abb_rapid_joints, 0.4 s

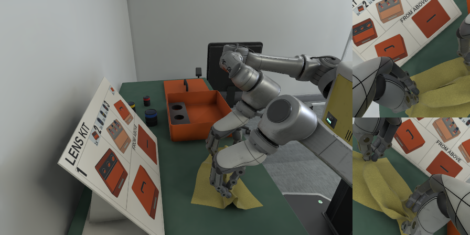R joints 96 26 -69 97 -116 86 -102, 544 128 851, -2 -1 -100, 97 23 -2, 27, tips 15 29 134, 25 72 135, 6 72 135, -11 73 132. L joints 59 79 -45 138 63 -87 77, 558 281 874, -2 0 -100, -100 -8 2, 0, tips 18 -47 133, 26 -60 135, 6 -58 135, -11 -54 131. Torso joints 499. Base. Camera 649 682 1300, 8 -87 -49, -100 -7 -3
T_ROB_R: MoveAbsJ [96.3,25.8,-68.8,96.9,-116.0,86.2,-102.1], vmax, fine, tool0;
T_ROB_R: g_MoveTo 26.9;
T_ROB_R: Set_thumb [15.0,29.1,134.3];
T_ROB_R: Set_index [24.7,72.3,135.1];
T_ROB_R: Set_middle [6.4,72.1,135.0];
T_ROB_R: Set_ring [-11.3,73.0,131.5];
T_ROB_L: MoveAbsJ [58.5,78.7,-45.2,138.5,62.8,-87.1,76.7], vmax, fine, tool0;
T_ROB_L: g_MoveTo 0.0;
T_ROB_L: Set_thumb [18.0,-46.7,133.4];
T_ROB_L: Set_index [25.6,-59.7,135.4];
T_ROB_L: Set_middle [6.3,-57.7,134.7];
T_ROB_L: Set_ring [-11.2,-54.0,131.3];
Set_torso [499.3];
Set_base [0.0,0.0,0.0];

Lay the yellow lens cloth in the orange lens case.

T_ROB_R: MoveAbsJ [97.5,26.4,-67.9,96.5,-114.6,86.8,-102.9], vmax, fine, tool0;
T_ROB_R: g_MoveTo 34.8;
T_ROB_R: Set_thumb [14.0,23.6,133.7];
T_ROB_R: Set_index [24.7,77.2,135.1];
T_ROB_R: Set_middle [6.4,77.4,135.0];
T_ROB_R: Set_ring [-11.3,77.9,131.5];
T_ROB_L: MoveAbsJ [59.5,78.9,-44.7,138.2,64.1,-87.6,76.4], vmax, fine, tool0;
T_ROB_L: g_MoveTo 0.2;
T_ROB_L: Set_thumb [17.9,-52.4,131.4];
T_ROB_L: Set_index [24.3,-53.9,133.4];
T_ROB_L: Set_middle [6.3,-58.1,134.5];
T_ROB_L: Set_ring [-11.2,-53.9,131.3];
Set_base [0.0,-0.2,0.0];
